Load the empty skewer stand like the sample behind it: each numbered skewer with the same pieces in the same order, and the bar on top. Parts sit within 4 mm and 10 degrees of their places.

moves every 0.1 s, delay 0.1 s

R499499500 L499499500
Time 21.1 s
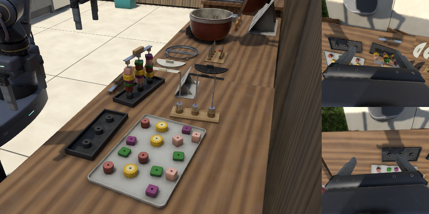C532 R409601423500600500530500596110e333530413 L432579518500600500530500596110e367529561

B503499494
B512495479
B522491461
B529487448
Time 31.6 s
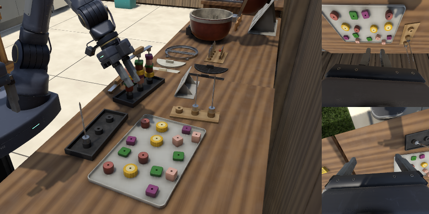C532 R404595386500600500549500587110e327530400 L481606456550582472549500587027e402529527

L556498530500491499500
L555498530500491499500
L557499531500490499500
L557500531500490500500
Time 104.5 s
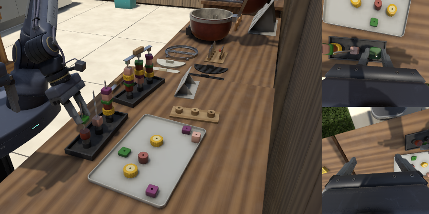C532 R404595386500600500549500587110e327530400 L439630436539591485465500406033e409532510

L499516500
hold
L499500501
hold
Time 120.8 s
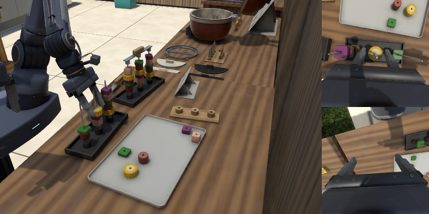C532 R404596387500600500549500587110e327530400 L446629453539591485465500406054e406530524

L531481474500500500491
L540496465
L544511462
L546520461
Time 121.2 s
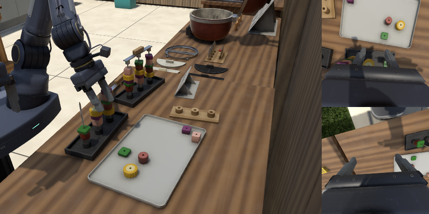C532 R404596387500600500549500587110e327530400 L458621443539591485464500407054e412533518

L544523462
L541527464
L538531468
L527529478
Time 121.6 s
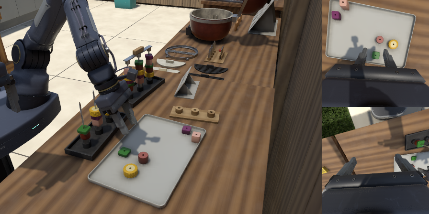C532 R404595387500600500549500587110e327530400 L477631426538591486465500406045e427545500

L514524488
L505514496
hold
hold
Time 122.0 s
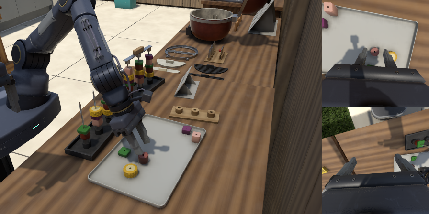C532 R404596387500600500549500587110e327530400 L485642419539591486465500406045e432554491

hold
L499512500
L499523500
L500524501
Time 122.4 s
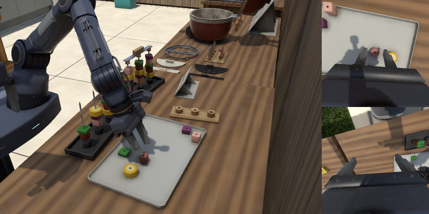C532 R404595387500600500549500587110e327530400 L485644419539591485465500406045e433554491

L500517501499500500482
L499510501
L499503501
hold
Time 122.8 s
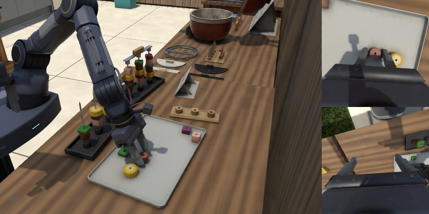C532 R404596387500600500549500587110e327530400 L485652419539591485465499406035e434557489

hold
hold
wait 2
L496485503
L492469507
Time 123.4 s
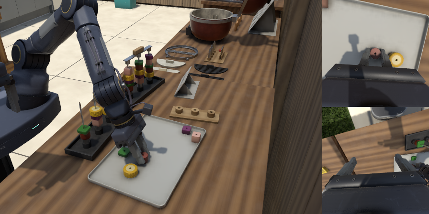C532 R404596387500600500549500587110e327530400 L485652419539591485465500406029e434557489

L482456516
L472453524
L466454529
L464456531501500500500
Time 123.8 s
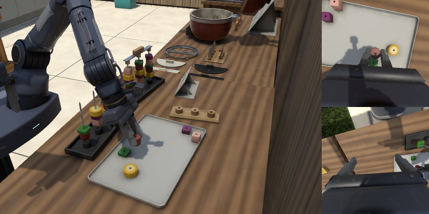C532 R404595387500600500549500587110e327530400 L478636425539591484464499407029e428546498

L463458532
L461459534
L460461535
L460462534
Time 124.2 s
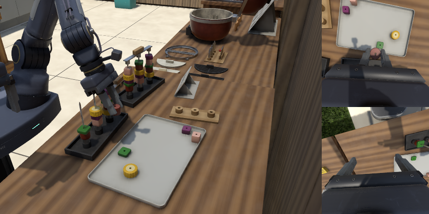C532 R404596387500600500549500587110e327530400 L463618439540590485464500407029e414534515

L464471531
L469481527
L480497517
L491508508
